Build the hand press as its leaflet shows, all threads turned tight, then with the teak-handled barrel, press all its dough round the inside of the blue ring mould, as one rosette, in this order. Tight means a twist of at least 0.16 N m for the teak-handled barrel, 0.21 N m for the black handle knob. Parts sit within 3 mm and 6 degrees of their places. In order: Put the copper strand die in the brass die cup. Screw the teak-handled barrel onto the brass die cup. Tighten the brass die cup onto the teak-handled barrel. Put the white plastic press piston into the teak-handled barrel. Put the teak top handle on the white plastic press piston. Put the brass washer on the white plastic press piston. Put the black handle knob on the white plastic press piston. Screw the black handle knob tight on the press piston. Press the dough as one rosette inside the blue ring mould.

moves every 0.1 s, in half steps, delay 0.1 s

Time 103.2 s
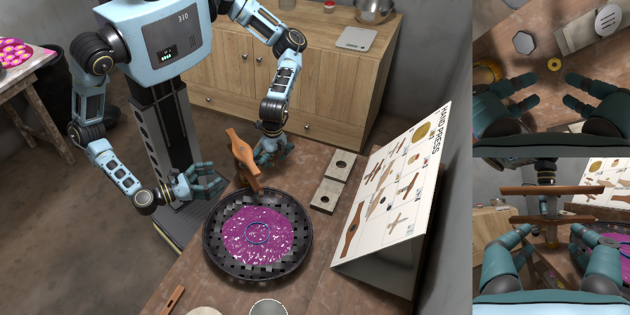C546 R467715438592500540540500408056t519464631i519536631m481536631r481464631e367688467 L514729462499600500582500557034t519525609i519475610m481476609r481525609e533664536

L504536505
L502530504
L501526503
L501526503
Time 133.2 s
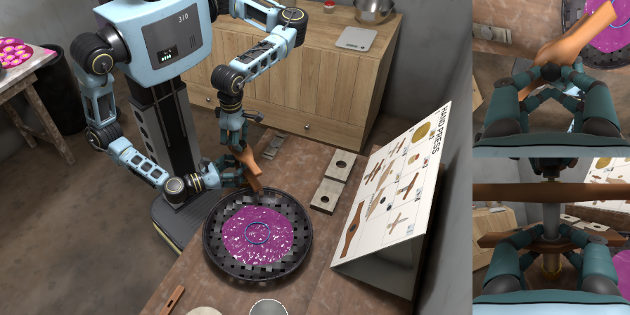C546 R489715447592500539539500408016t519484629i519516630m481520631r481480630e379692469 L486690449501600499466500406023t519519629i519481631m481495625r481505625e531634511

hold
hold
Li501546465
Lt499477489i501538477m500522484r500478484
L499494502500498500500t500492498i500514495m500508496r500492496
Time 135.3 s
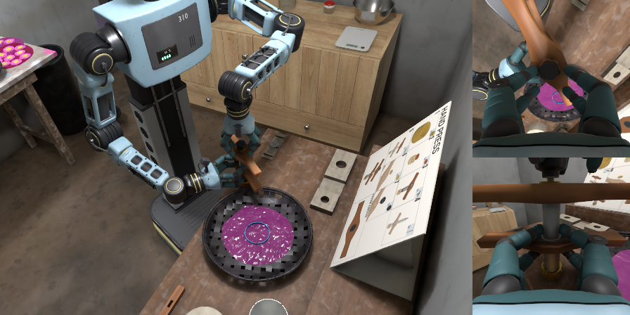C546 R489715447592500539539500408016t518484629i519516630m481520631r481480630e379692469 L492690443499600502596500528038t519527631i519473631m481473631r481527631e528637509

L520498517500342500500
L515500521500340500500
L511500523502340501500
L508500526502340501500
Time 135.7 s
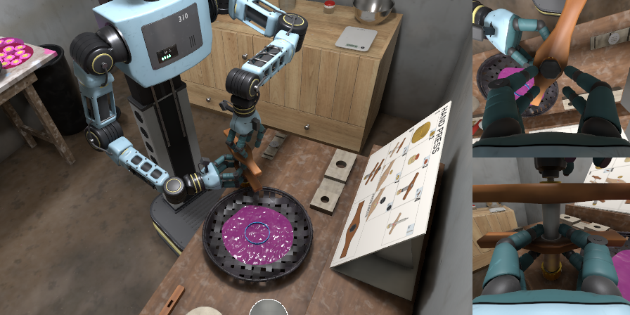C546 R489715447592500539539500408016t518484629i519516630m481520631r481480630e379692469 L494690445498600501550500587038t519527631i519473631m481473631r481527631e531640513

L502498527502340501500
L495500527501340498500e509518520
L489498526501340498500e505516515
L485500524501340498500e501518510
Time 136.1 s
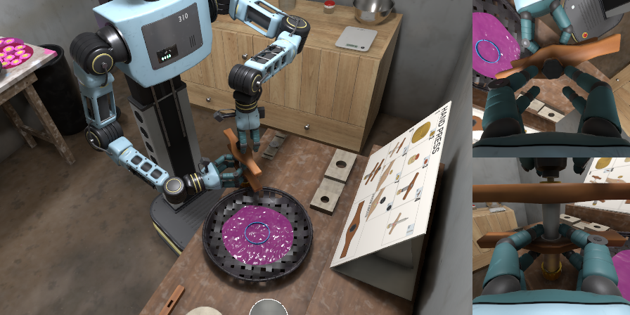C546 R489715447592500539539500408016t518484629i519516630m481520631r481480630e379692469 L495690449498600499466500594038t519527631i519473631m481473631r481527631e532643516

L481498519500340500500e498522508
L477500514500340500500e492526502
L475498510500344500500e486526496
L476498504500360500500e484524492
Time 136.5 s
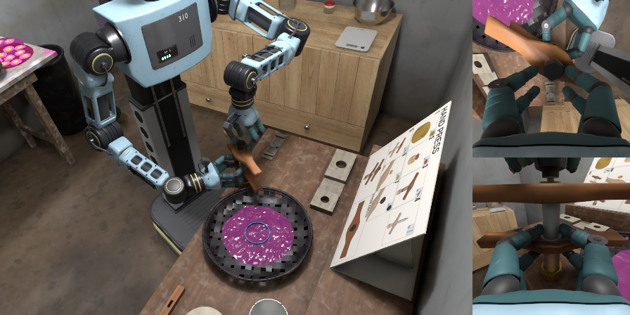C546 R489715447592500539539500408016t518484629i519516630m481520631r481480630e379692469 L492690451499600498406500534038t519527631i519473631m481473631r481527631e532647517

L482498503500384500500e485520491
Rt500530483 L487500502500422500500e490512494
hold
hold
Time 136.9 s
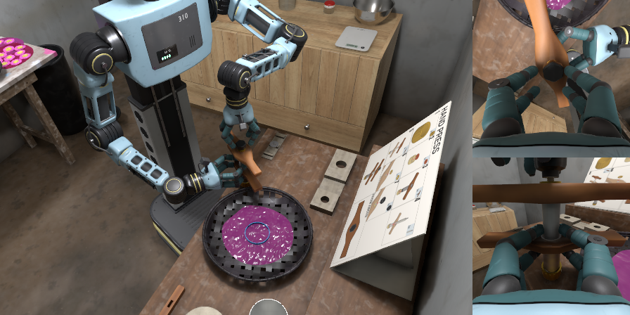C546 R489715447592500539539500408016t518484629i519516630m481520631r481480630e379692469 L489689452500600498403500475038t519527631i519473631m481473631r481527631e530649516

hold
hold
hold
L499500502500502500500t500495500i500505500m500505500r500496500
L499500502500504500500
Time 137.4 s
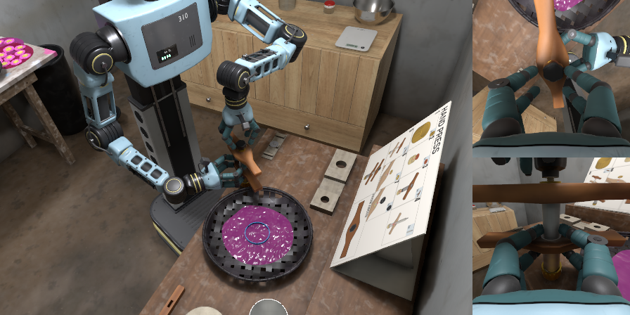C546 R489715447592500539539500408016t518484629i519516630m481520631r481480630e379692469 L489689452500600498404500471037t519526631i519473631m481473631r481527631e530649516

L501498503500506500500t500495500i500505500m500505500r500496500
L501498503500512500500t500501500i500505500m500505500r500496500
L505498503500534500500i500505500m500505500r500496500
L510500504500564500500r500496500
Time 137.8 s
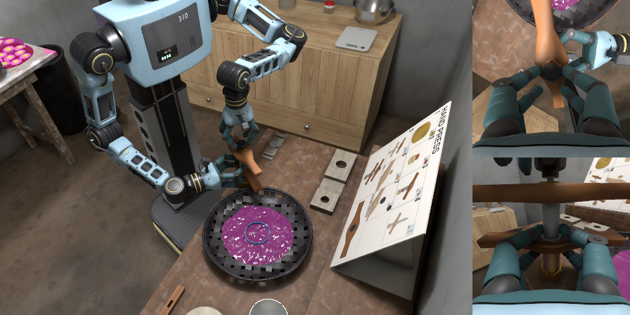C546 R489715447592500539539500408016t518484629i519516630m481520631r481480630e379692469 L489689452500600498402500478029t519525631i519479631m481480631r481521631e530649516

L516500500500600500500t500491497i500510496m500511496r500490497
L522500499500630500500t500474489i500532483m500532482r500469484
L522500495499648502500t499462479i500546465m500545464r500455466
L522498490499658502500t499461476i500549457m500539463r500460464
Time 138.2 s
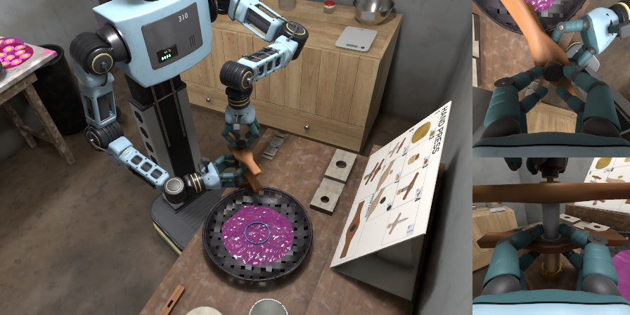C546 R489715447592500539539500408016t518484629i519516630m481520631r481480630e379692469 L492690451499600499404500529024t519522630i519482630m481496625r481507626e532646517

L518498485499660502500i500550456m500535467r500464467e508470495
L516498482500660500500m500534468
L511498478498662499500
L507496476497662501500t501462478r500464468
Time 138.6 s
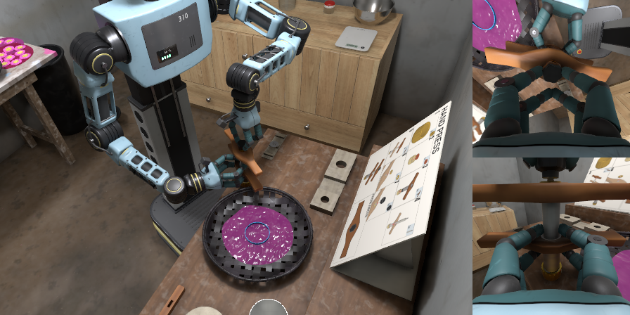C546 R489715447592501539539500408016t518484629i519516630m481520631r481480630e379692469 L494690449498600500461499592022t518521629i519482630m481497625r481506626e532642515

L502498478499662502500
Rt500529484r500550456 L496498476500662500500
L489498479498662499500e487474476
L484498481498662499500t499463478i500550457m500533469r500465468
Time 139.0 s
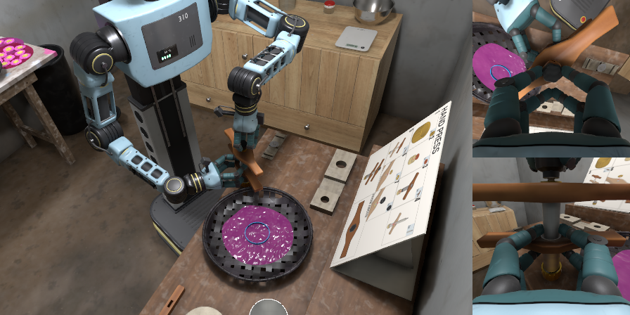C546 R489715447592501539539501408016t519484629i519516630m481520630r481480630e379692469 L494690445498600501546500589022t520520629i519482630m481497625r481506626e530639512

L481496486498660499500
L478498489500662500500
L477498495500662500500t499464479m500533470r500465469
L476498502500662500500
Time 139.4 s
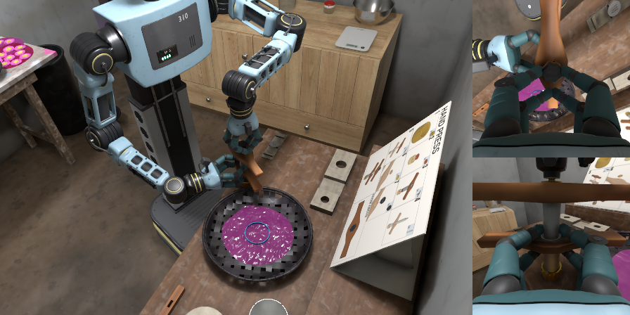C546 R489715447592500539539501408016t519484629i519516630m481520630r481480630e379692469 L491690443499600502598500521022t519520629i519482631m481497625r481506626e528637508

L475498506500662500500
L477498511499662502500e499484495
L481498516497662501500t500464480i500549458r500466470
L485498521497662501500
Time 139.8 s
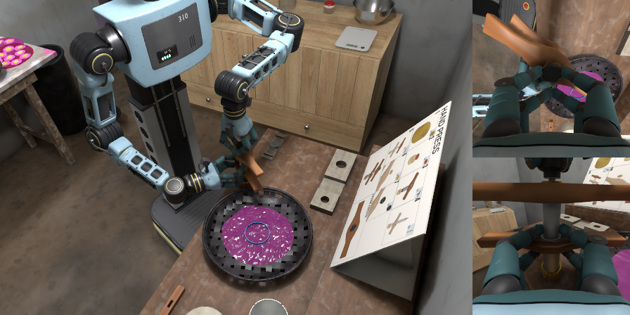C546 R489715447592500539539501408016t519484629i519516630m481520630r481480630e379692469 L487690444501600502571501429022t518520629i519482630m481497625r481506626e528635508

L488498523498662499500
L493498526498658499500
L497496524498642499500
L499496521500618500500t501465480m500532471
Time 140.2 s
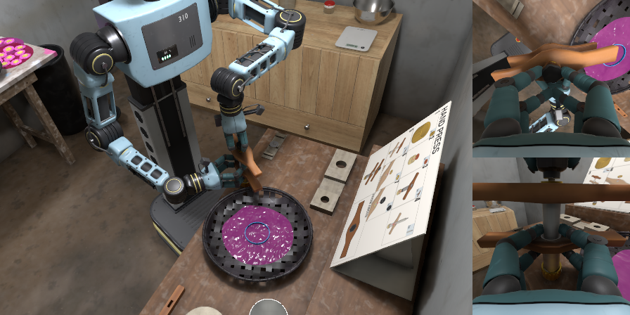C546 R489715447592500539539501408016t519484629i519516630m481520631r481480630e379692469 L486690447502600500502500400022t518520629i519482630m481497625r481506626e530634510

L501496514500580500500
hold
Lt499469485i500545467m500528479r500471478
Lt499474489i499539475m500522485r500477485
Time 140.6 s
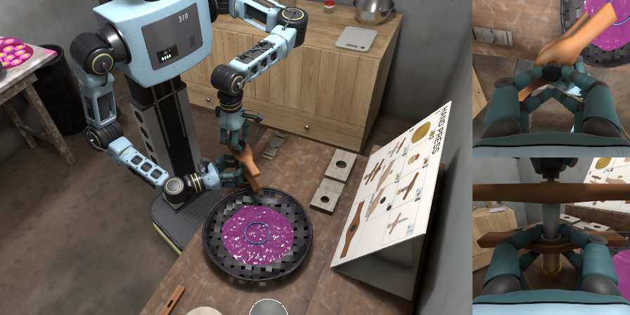C546 R489715447592500539539500408016t519484629i519516629m481520631r481480630e379692469 L486690449501600500460500408023t519520630i519482630m481497625r481506626e531634511

Lt499480493i499532482m500515491r500484491
L499498502t500477491i499535480m500518489r500481489
Lt500473489i499539476m500522485r500477485
Rm500450455r500550455 Lt500470486i499542471m500525481r500473481
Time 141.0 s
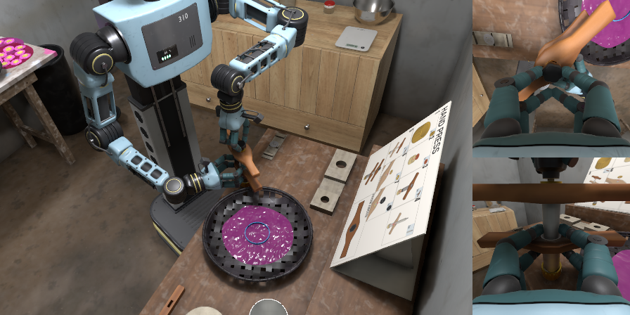C546 R489715447592500539539500408016t519484629i519516629m481520630r481480630e379692469 L486690449501600500459500409023t519521630i519482630m481496625r481506626e531634511

Lt500476490i499536478m500520487r500479487
Lt500482494i499529486m500512494r500487494
Lt500485495i499524489m500508496r500492496
Li499524489m500508496
L499498502t500485496i499523490m500507496r500492496
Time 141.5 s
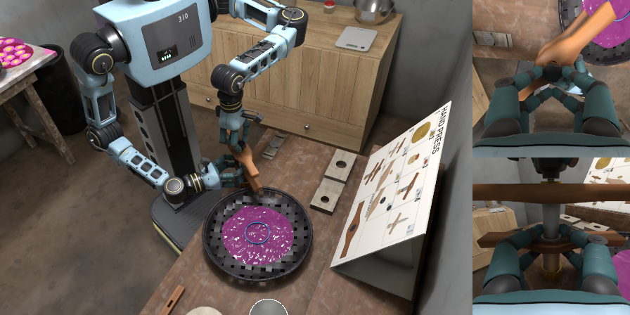C546 R489715447592500539539500408016t519484629i519516629m481520631r481480630e379692469 L486690449501600500459500409024t519521630i519482631m481496626r481507627e531634511

Li499523490
Li499522490r500492496
Lt500486496i499522491m500506497r500493497
Lt500493498i499511496m500503498r500497498
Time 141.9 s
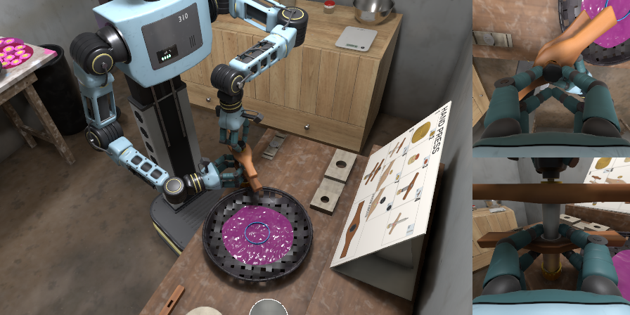C546 R489715447592500539539500408016t519484629i519516629m481520630r481480630e379692469 L486690449501600499459500409024t519522631i519482631m481495626r481507627e531634511

L499498502500498500500t500500499i500501500m500501500r500499500
L497498501500494500500t500502500i500498500m500498500r500502500e498494496
L497498501500492500500t500504500i500496500m500496500r500504500e498494496
L497498498500478500500t500508500i500492500m500485502r500513502e496498495
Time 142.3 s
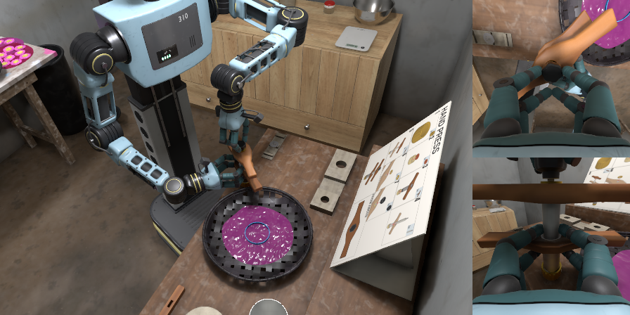C546 R489715447592500539539500408016t519484629i519516629m481520631r481480630e379692469 L486690449501600500461500408030t519524631i519478631m481493626r481509627e531633511

L497500493500454500500t500507500i500492500m500483504r500515503
L497500489500420500500t500502500i500495500m500484504r500514503
L498500485500386500500m500489503r500510502
Re497500489 L499498486500388500500e487502487
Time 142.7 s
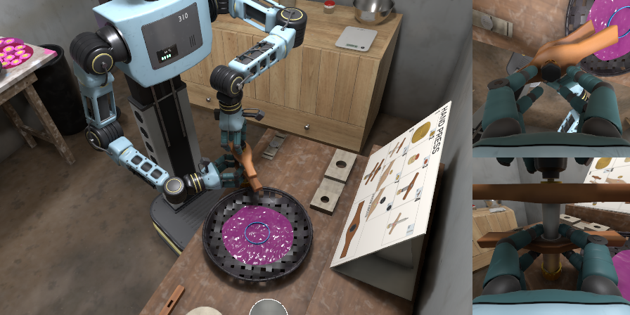C546 R489715447592500539539500408016t519484629i519516629m481520631r481480630e379692469 L486690447501600500506500400041t519529631i519472631m481475631r481525630e529634509

Re490496478 L501498491500422500500
Re485492467 L500498496500458500500m500498500
R499500502500506500500 L501500494501450498500
R498500503500512500500 L506500490501414498500r500501500
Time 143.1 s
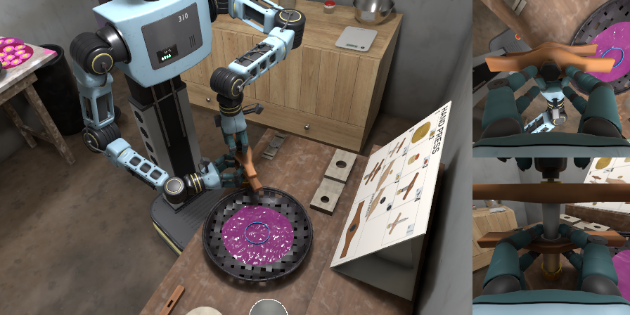C546 R489715447592500539539500408016t519484629i519516629m481520630r481480630e377691466 L486690445501600501534501406041t519528631i519472631m481473631r481527631e528634508

R499500506500522500500 L511500486501378498500m500499500
R499500506498532499500e477500549 L516498486498356499500
R498500508498538499500t500529485m500450454 L520498491498346499500
R498498508500542500500 L522498495500344500500
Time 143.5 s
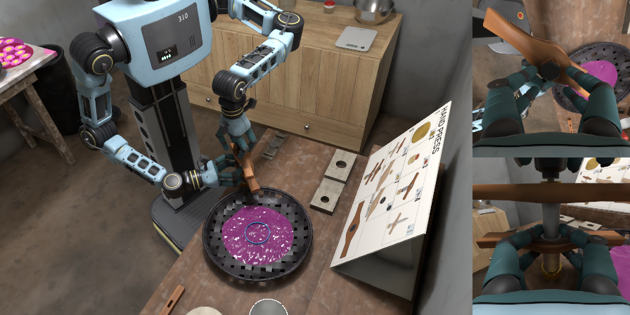C546 R489715447597500525525500403016t519484629i519516629m481520631r481480630e374691472 L488690443501600502587500451041t519528631i519472631m481472631r481528631e527636507

R499498509500542500500 L524500498500342500500e506506509
R499498509501544498500 L526500504500342500500
R500498507499544497500 L524500510500342500500
R500498507500544500500 L521498515500342500500
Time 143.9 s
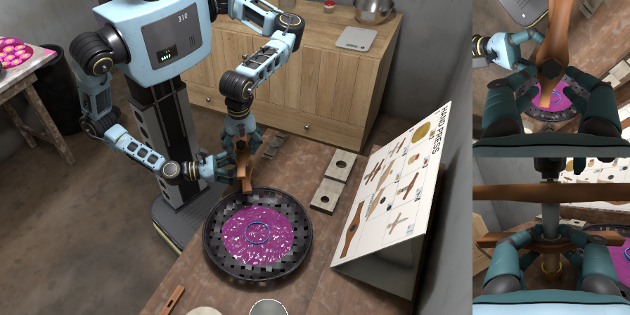C546 R489715447600500502502500400016t519483630i519516629m481520630r481480630e372690485 L492690443499600502594500535041t519528631i519472631m481472631r481528631e528637509

R500498507500542500500 L518498520500342500500
R500498507500542500500e529480595 L514498523500342500500
R500498507498540499500e532478585 L509500524502342501500e514516523
R500498504498534499500 L506500525500342500500e514514523
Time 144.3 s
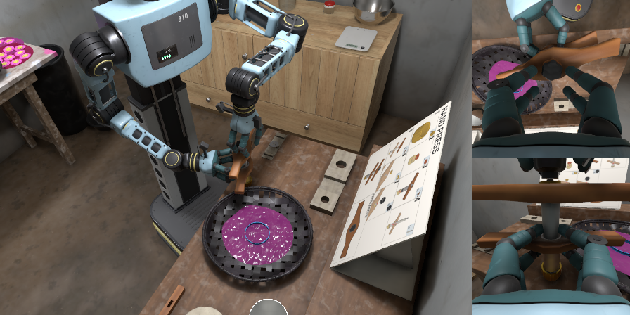C546 R489715448598500479479500402016t519483630i519516629m481520630r481480630e376687500 L494689446498600500534500594041t519528631i519472631m481472631r481528631e531640513

R500498504500524500500 L499500528500342500500
L493500526501342498500
L488498523502342501500
L485500521502342501500
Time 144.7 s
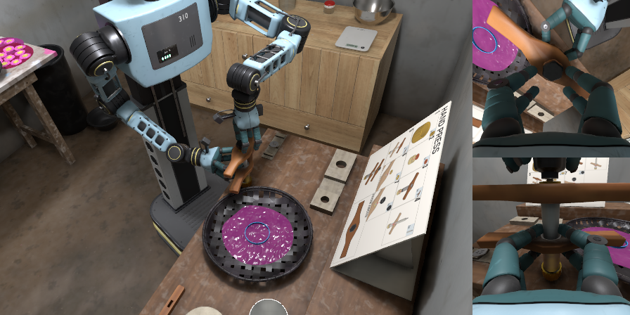C546 R489715448595501469469500405016t519483630i519516629m481520630r481480630e379685506 L494690450498600499451500587041t519528631i519472631m481472631r481528631e532643516

L480500518500342500500e496524507
L477500514500342500500e491520499
L474498508501342498500
L472498504500342500500
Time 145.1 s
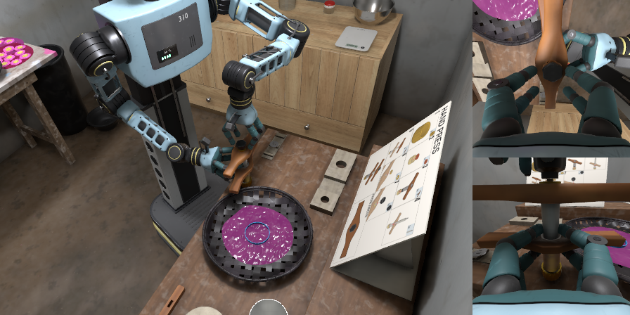C546 R489715448595501469469500405016t519483630i519516629m481520630r481480630e379685506 L491690452499600498402500519041t519528631i519472631m481472631r481528631e531647516

L475498499500354500500
L479500496500374500500
L486500496500410500500
L491500499
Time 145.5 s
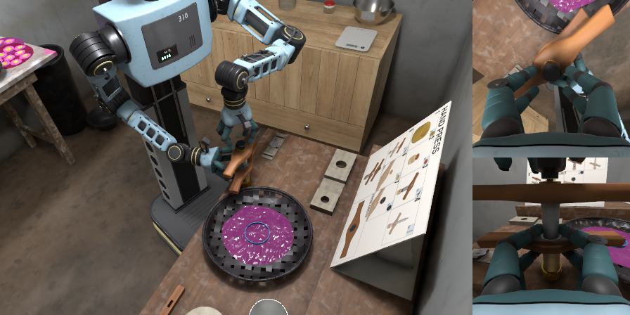C546 R489715448595501469469500405016t519483630i519516629m481520630r481480630e379685506 L488690451501600498413500450041t519528631i519472631m481472631r481528631e528651515

hold
L496498502500492500500
hold
L499500502
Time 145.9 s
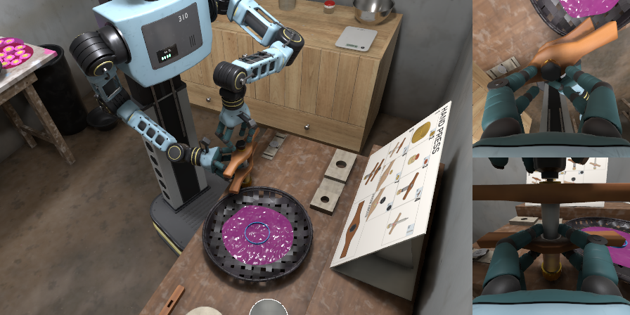C546 R489715448595501469469500405016t519483630i519516629m481520630r481480630e379684506 L487689451501600498419500441041t519528631i519472631m481472631r481528631e527652514

hold
Ri500455461r500550454
hold
hold
L499500502
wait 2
L499500502500502500500t500492500i500508500m500508500r500492500
L501498503500504500500t500496499i500507499m500507499r500494499
L501498503500506500500t500483494i500527490m500527490r500474491
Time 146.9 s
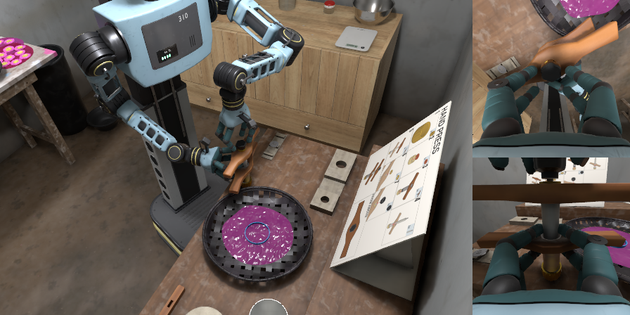C546 R489715448595501469469500405016t519483630i519516629m481520630r481480630e379684506 L487690451501600499418500442031t519524631i519476631m481477631r481523631e527652514

L501498503500512500500t500496500i500505500m500505500r500496500
L504498505500534500500t500502501i500498501m500501502r500499502e510488504
L507498507500564500500t500488497i500520493m500510497r500489497
L515500507500600500500t500473487i500542475m500534478r500466478
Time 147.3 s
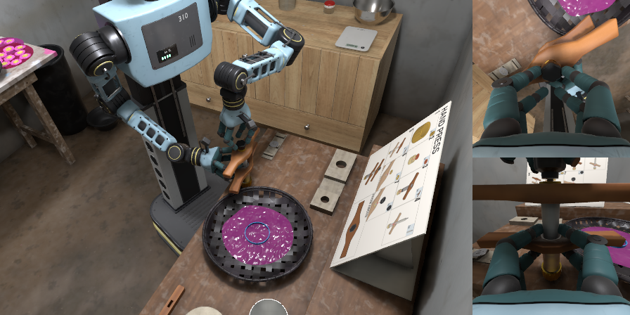C546 R489715448595500469469500405016t519483630i519515629m481520630r481480630e379685506 L488690451500600499413500451029t519523631i519478631m481485630r481516630e528650515

L520500505500628500500t500463477i500551457m500544459r500456460
L522500502500644500500t500465478i500549459m500534468r500466468
Ri500456462 L523498497499652502500t500465479i500550459m500534469r500466470e520470510
L521498492499656502500
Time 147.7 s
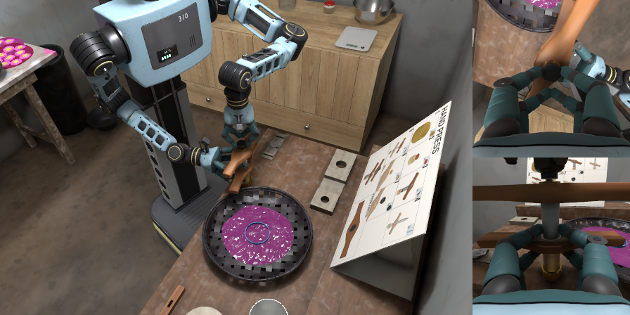C546 R489715448595501469469500405016t519483630i519515629m481520630r481480630e379685506 L491690452500600499401500517023t519519629i519481630m481496625r481505625e531647516

L519498488499658502500t499465479i500551457m500535468r500465468
L515498483499658502500
L513498480499658502500i500550458r500465469
L506498478499660502500
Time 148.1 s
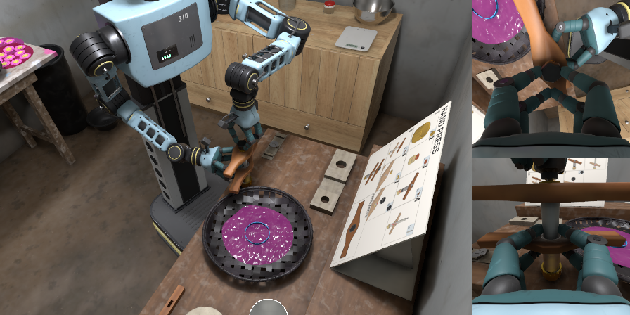C546 R489715448595501469469500405016t519483630i519515629m481520630r481480630e379685506 L494690449498600500458499591022t518519629i519481630m481496626r481505625e532643516

L503498476497660501500t501465480i500550459m500534469r500466470e492474479
L496498476498658499500
L491498476498658499500
L486498480500658500500
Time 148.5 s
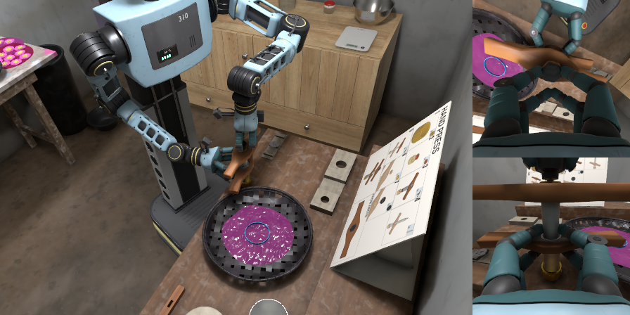C546 R489715448595501469469500405016t519483630i519515629m481520630r481480630e379685506 L494690446498600501532500595022t520519629i519481630m481496626r481505626e531639512

L483498482500658500500t499466481i500549460m500534471r500466471
L480498487500658500500
L475498492500658500500e485484479
L473498498499658502500e491482485
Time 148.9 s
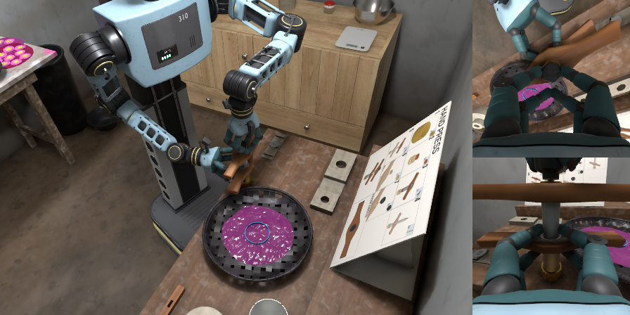C546 R489715448595501469469501405016t519483630i519516629m481520630r481480630e379685506 L492690443499600502593500537023t519519629i519481630m481496626r481505626e528637509

L473498502499660502500t499467482i500548462m500533471r500467472e493484489
L474498508499660502500i500548463m500532473r500468473e497484493
L476498513498658499500t499468483
L480498518498658499500i500548464r500468474
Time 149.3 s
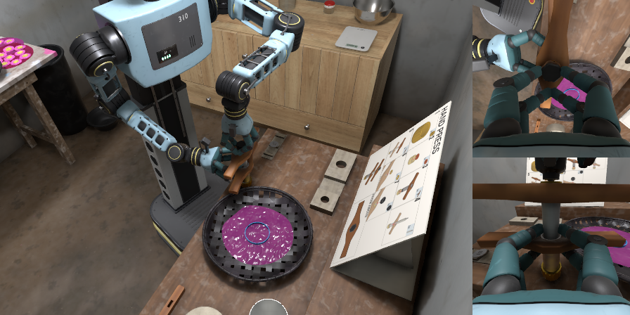C546 R489715448595501469469501405016t519483630i519516629m481520630r481480630e379685506 L488690443500600502588501453023t519519629i519481630m481496626r481505626e527635507

L483498520498658499500
L488498523500658500500
L492498525500656500500t500469484i500547465m500531474r500469475
L497498524500640500500
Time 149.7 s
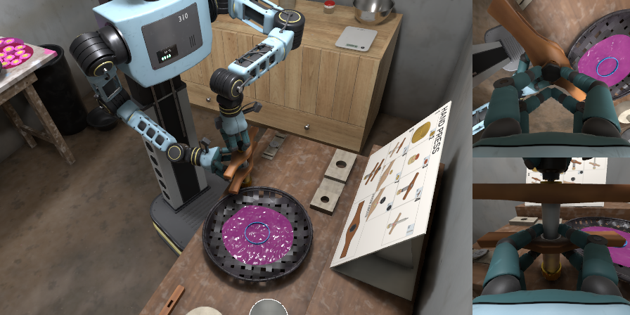C546 R489715448595500469469501405016t519483630i519515629m481520630r481480630e379685506 L486690446502600501522500403023t518519629i519481631m481496626r481505626e529634509

L499498521499618502500e513490513
R499500502498500499500 L501498514499578502500
hold
L498498503498518499500m500530475
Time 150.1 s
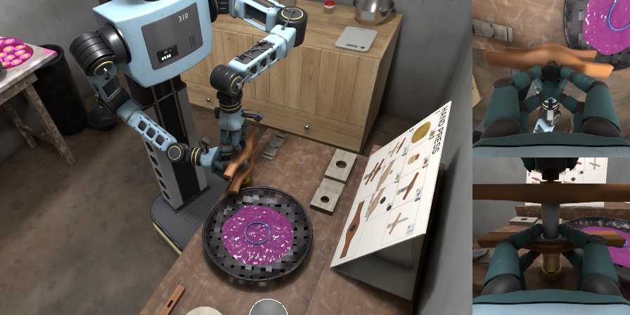C546 R489715448595500469469500405016t519483630i519515629m481520630r481480630e380685507 L486690449501600500463500407023t518519629i519481630m481496626r481505626e531633511

hold
hold
Lt500470485i500546466r500470476
Ri501456463 Lt500476489i500538477m500524483r500476483
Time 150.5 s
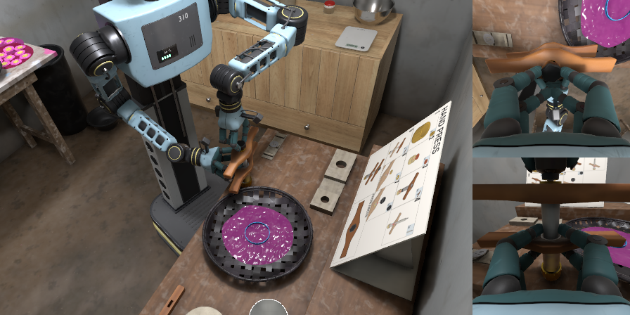C546 R489715448595500469469500405016t519483630i519515629m481520630r481480630e380684507 L486690449502600499459500409023t518520629i519481630m481496626r481505626e531632510

L497498501500498500500t500492497i500514495m500509495r500491495
L497498501500496500500t500501500i500499500m500499500r500501500
L497498501500494500500t500503500i500497500m500497500r500503500
L498500499499488502500t500505500i500496500m500496500r500504500
L498500496500466500500t500508501i500494500m500486503r500514503
